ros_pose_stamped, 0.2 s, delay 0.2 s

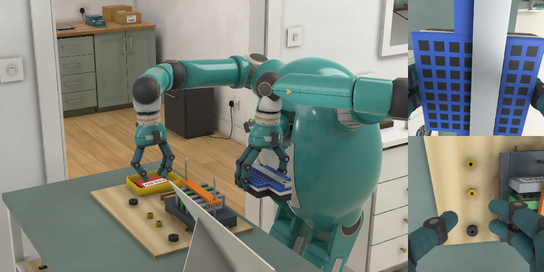R 533 5 161, -7 0 -100, -100 1 7, 31, tips 0 -27 146, 12 21 147, -12 21 146. L 370 269 202, 6 -1 -100, -100 2 -6, 95, tips 0 58 146, 12 -54 147, -12 -54 147. Base. Camera 1219 1401 797, -49 -81 -32, -86 52 0
right_pose: {position: {x: 0.5328, y: 0.0046, z: 0.1612}, orientation: {x: 0.704, y: -0.709, z: -0.026, w: 0.025}}
right_gripper: {position: 0.0310}
right_thumb: {thumb_x: 0.0000, thumb_y: -0.0273, thumb_z: 0.1456}
right_index: {index_x: 0.0115, index_y: 0.0208, index_z: 0.1466}
right_middle: {middle_x: -0.0115, middle_y: 0.0207, middle_z: 0.1465}
left_pose: {position: {x: 0.3696, y: 0.2692, z: 0.2017}, orientation: {x: -0.698, y: 0.716, z: -0.025, w: 0.018}}
left_gripper: {position: 0.0951}
left_thumb: {thumb_x: 0.0000, thumb_y: 0.0580, thumb_z: 0.1456}
left_index: {index_x: 0.0115, index_y: -0.0543, index_z: 0.1466}
left_middle: {middle_x: -0.0115, middle_y: -0.0541, middle_z: 0.1466}
base: {forward: 0.0000, left: 0.0000, turn_left: 0.000}

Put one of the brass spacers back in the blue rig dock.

right_pose: {position: {x: 0.5343, y: 0.0041, z: 0.1064}, orientation: {x: 0.704, y: -0.709, z: -0.024, w: 0.023}}
right_gripper: {position: 0.0109}
right_thumb: {thumb_x: 0.0000, thumb_y: -0.0136, thumb_z: 0.1421}
right_index: {index_x: 0.0115, index_y: 0.0128, index_z: 0.1442}
right_middle: {middle_x: -0.0115, middle_y: 0.0126, middle_z: 0.1441}
left_pose: {position: {x: 0.3695, y: 0.2691, z: 0.2026}, orientation: {x: -0.698, y: 0.716, z: -0.025, w: 0.017}}
left_gripper: {position: 0.0805}
left_thumb: {thumb_x: 0.0000, thumb_y: 0.0450, thumb_z: 0.1465}
left_index: {index_x: 0.0115, index_y: -0.0454, index_z: 0.1469}
left_middle: {middle_x: -0.0115, middle_y: -0.0440, middle_z: 0.1475}
